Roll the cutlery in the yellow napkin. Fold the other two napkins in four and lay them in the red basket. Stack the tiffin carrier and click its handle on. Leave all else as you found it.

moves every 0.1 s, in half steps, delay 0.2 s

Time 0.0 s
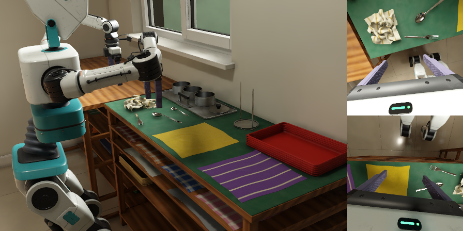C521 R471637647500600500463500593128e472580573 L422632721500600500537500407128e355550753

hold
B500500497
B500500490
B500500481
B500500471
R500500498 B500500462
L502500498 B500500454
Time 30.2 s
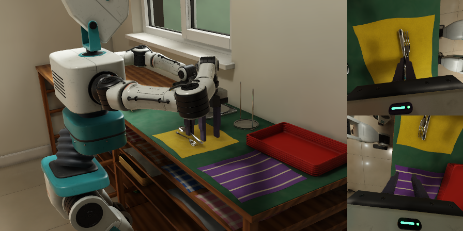C521 R524650576500600500588500548046e506588503 L507671636500600500412500452006e457596692

L494502509
L493504511496500499500
L496506507496500499500
L497506505497500497500e490496516
L497508505497500497500
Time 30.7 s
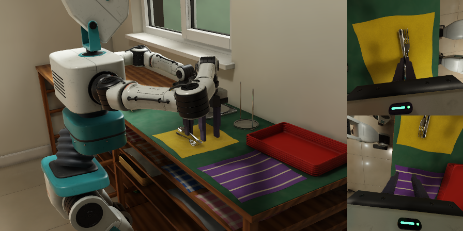C521 R524650576500600500588500548046e506588503 L506672638501600497412500452006e456596695

L497510505
L497512505
hold
hold
hold
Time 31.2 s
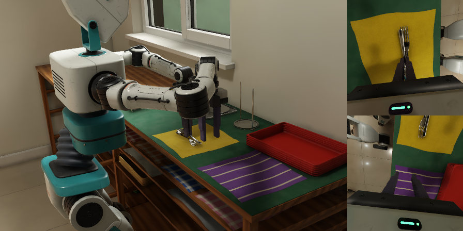C521 R524650576500600500588500548046e506588503 L506674639503600495412500452006e454597698

L500502500500500500520
hold
hold
hold
hold
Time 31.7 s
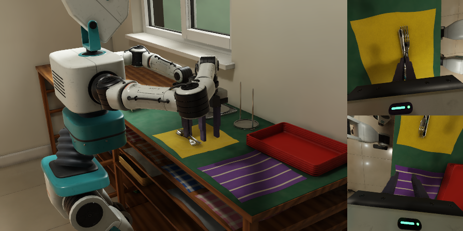C521 R524650576500600500588500548046e506588503 L506674639503600495412500452006e454597698

hold
hold
hold
L500480500503500503500
L500462500505500503500
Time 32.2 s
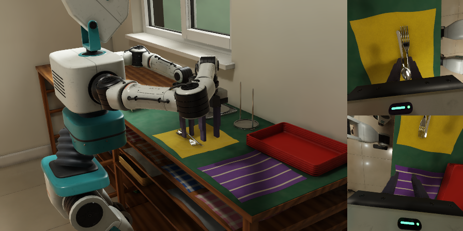C521 R524650576500600500588500548046e506588503 L506674639503600495412500452026e454597698

L500456500505500503500
L499460506505498503500
L497470522505498503500
L495480540502498502500
L491486559500496500500
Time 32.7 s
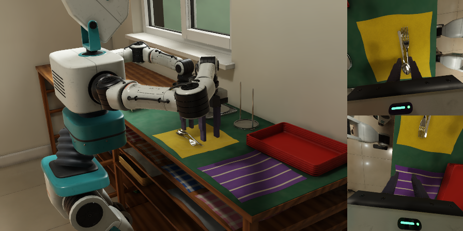C521 R524650576500600500588500548046e506588503 L505665640500600500413500451026e455593696

L489490575500496500500
L488492590500496500500e457488554
L487494595500496500500
L489494596500496500500
L489496594500496502500
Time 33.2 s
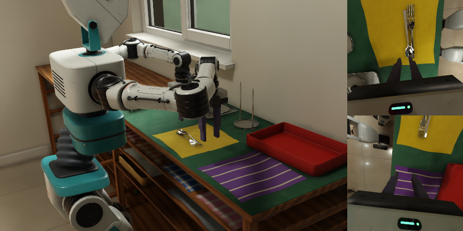C521 R524650576500600500588500548046e506588503 L503662660500600500414500448026e447590707

L490500588
L490502582502496500500
L492502580
L496504581502496500500e468496522
L496506581500496500500
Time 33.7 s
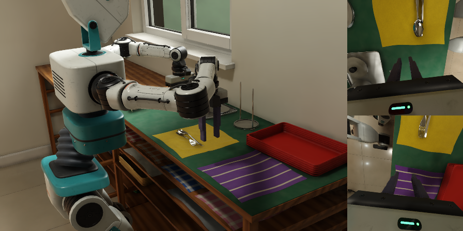C521 R524650576500600500588500548046e506588503 L500661685500600500416500445026e434591719

L497506579500496500500
L497510577500496500500
L497512575502496500500
L494514572502496500500
L493518566500496500500
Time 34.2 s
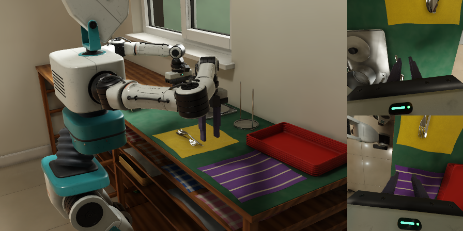C521 R524650576500600500588500548046e506588503 L499663707500600500418499442026e427592724

L494524554
L495528540502498498503e490506506
L496526526
L496520516
L498512508
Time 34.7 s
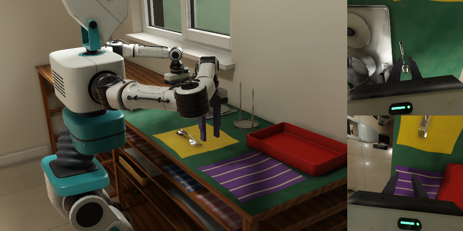C521 R524650576500600500588500548046e506588503 L497669722500600500420500440026e423594726

hold
hold
hold
L500500500
hold
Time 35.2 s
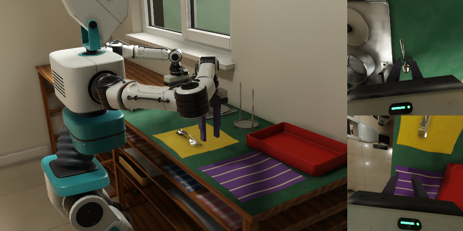C521 R524650576500600500588500548046e506588503 L497671723500600501420500440029e422595727

hold
L500510500
L502520500
L502524500498500500500
L500522500
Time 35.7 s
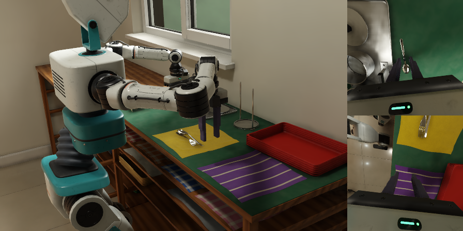C521 R524650576500600500588500548046e506588503 L497673723500600501420500440029e422596727

L500512500
hold
hold
hold
L500500500500500500494
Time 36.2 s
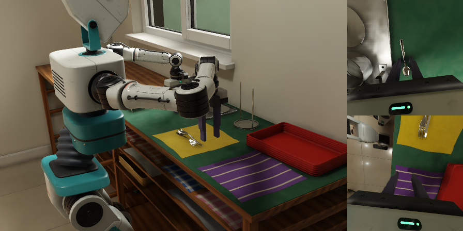C521 R524650576500600500588500548046e506588503 L497676723500600500420500440029e423598726

hold
hold
hold
hold
L500500500500500500494
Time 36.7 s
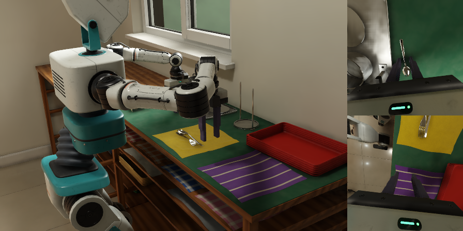C521 R524650576500600500588500548046e506588503 L497676723500600500420500440026e423598726

hold
L500500500500500500494
hold
L500500500500500500497
hold
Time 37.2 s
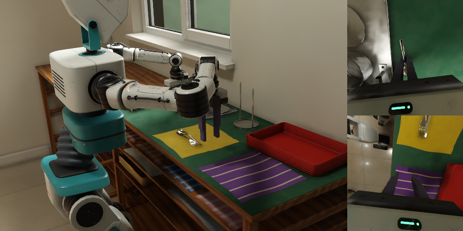C521 R524650576500600500588500548046e506588503 L497676723500600500420500440011e423598726

L500500500500500500497
hold
hold
hold
hold
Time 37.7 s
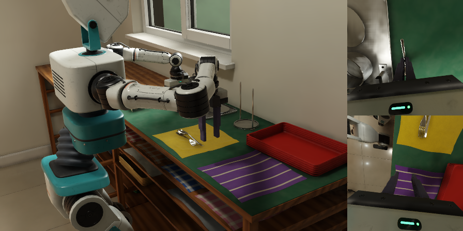C521 R524650576500600500588500548046e506588503 L497676723500600500420500440005e423598726

L500482500500500500504
L500464500
L498452500
L497452495500502500500
L500462484
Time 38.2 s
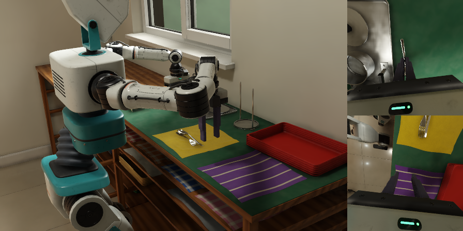C521 R524650576500600500588500548046e506588503 L497671723500600500420500440005e422596727

Re500502500 L501474469500504502500e507482497
L503482449e510482494
L505484433500504500500
L506488419
L508488412500504500500
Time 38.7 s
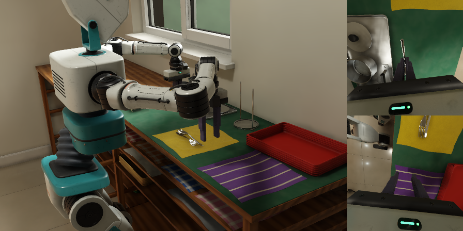C521 R524650576500600500588500548046e506588503 L497663714500600500418500442005e423591726

L507492405
L507492403500504502500
L509494406e541492472
L508498410498504500500e539492472
L507500413498504500500e537496471
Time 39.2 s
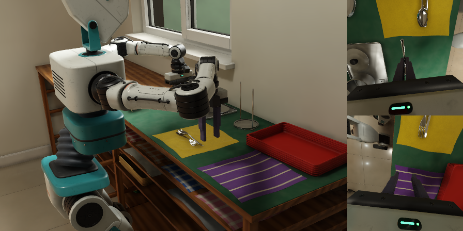C521 R524650576500600500588500548046e506589503 L499660689499600501416500445005e430590722

L506500417498504500500
L506502417498504500500
L506506417500504500500
L506508419500504500500
L507510424498506500500
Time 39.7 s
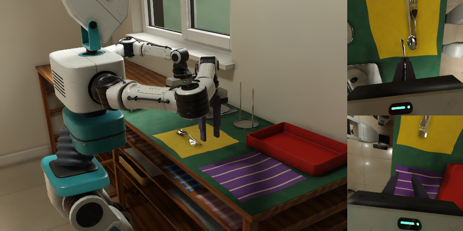C521 R524650576500600500588500548046e506588503 L501660666500600500414500448005e441589713

L508512428e534498458
L508514436500504500500e532500458
L509522451
L508530465
L505528479
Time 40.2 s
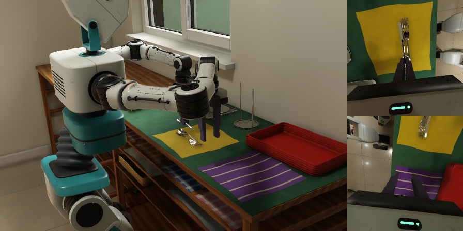C521 R524650576500600500588500548046e506589503 L503664646499600500412499452005e452590702

L503524488
L501514494
hold
hold
L500504502
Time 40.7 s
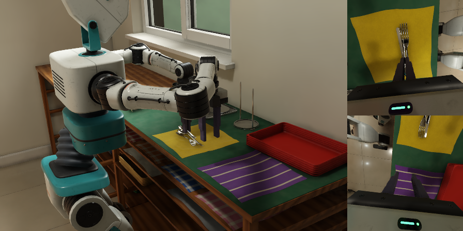C521 R524650576500600500588500548046e506589503 L504670642499600500412500452005e455594697

L501510504
L503514505500500498500
L501512504
L500506502
hold
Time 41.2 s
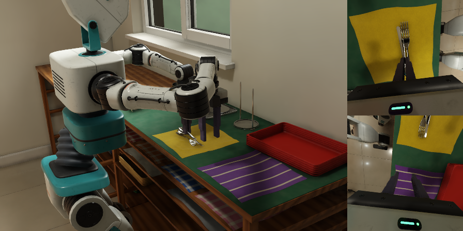C521 R524650576500600500588500548046e506589503 L505672642500600500412500452005e454595698

hold
L500500500500500500519
hold
hold
hold
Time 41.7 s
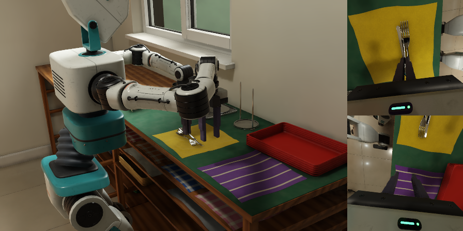C521 R524650576500600500588500548046e506589503 L505673643500600500412500452005e454596698

hold
hold
hold
hold
R492506506 L500486500
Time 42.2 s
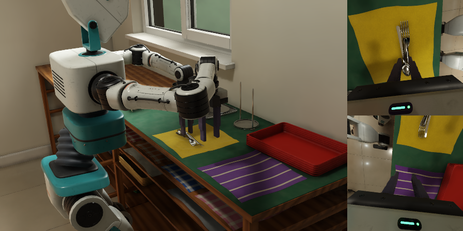C521 R524650576500600500588500548046e506589503 L504673643500600500412500452024e454596698

R486512515 L500474498500500500503
R478518524 L500468498
R473522531500500500497 L498470500500500502505
R471524539 L493480505
R470524542 L484492507
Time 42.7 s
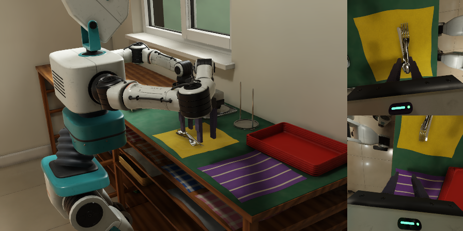C521 R520653580500600500588500548046e508589505 L504667642500600500412500452029e454594698

R468522544e523494542 L472498508
R468520544 L463498508500500500504
R470520542 L459498509e482492525
R470522542502500502497 L457498509e480488526
R470524540 L457500509
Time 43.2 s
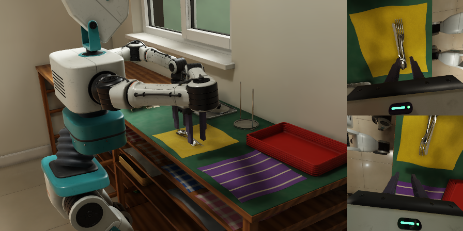C521 R511659592500600500588500548043e514589516 L498665644500600500412500452033e451592702

R471528539500500500500 L459504507500500502505
R473530537 L460512503
R476534536 L461524501
R477532530 L465530500
R482528525 L471530500
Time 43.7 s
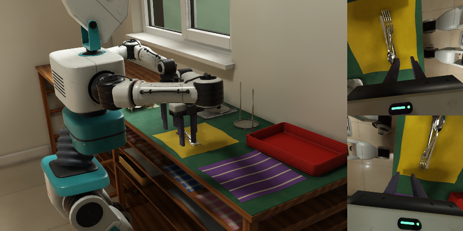C521 R503667603500600499588500548040e520591529 L486667646500600500412500452038e446591709

R488522518 L479524501
R492516510 L485516501500500500503
hold
L498502500
R500500500
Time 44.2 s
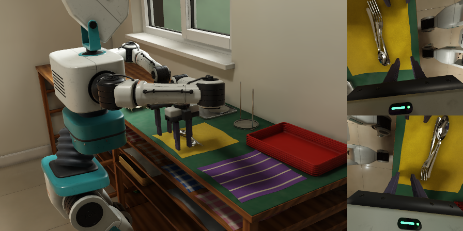C521 R500673608500600500588500548040e522594537 L480673646500600500412500452038e444595711

hold
hold
hold
R500504500 L500504500
R500510500 L498510500
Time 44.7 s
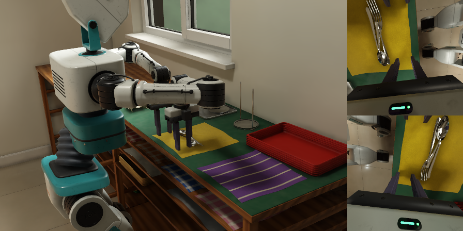C521 R500673608500600500588500548040e522595537 L480673646500600500412500452041e444595711

R500514500 L498512500
R500512500 L500512500
R500510500 L500512500
R500510500 L500512500
R500508500
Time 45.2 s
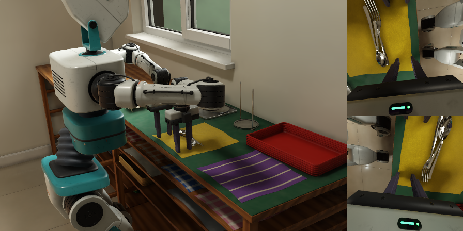C521 R500676608500600500588500548040e522596537 L480676646500600500412500452041e444596711

hold
hold
hold
L500502500
R500504498 L500504500
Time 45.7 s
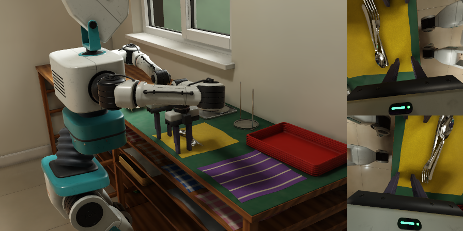C521 R500677608500600500588500548040e522597537 L480677646500600500412500452041e444597711

R500506500 L500506500
R500506500 L500508500502502500497
R500508498
L500508500500500500500
R502506500500500500490 L502508500500500500490
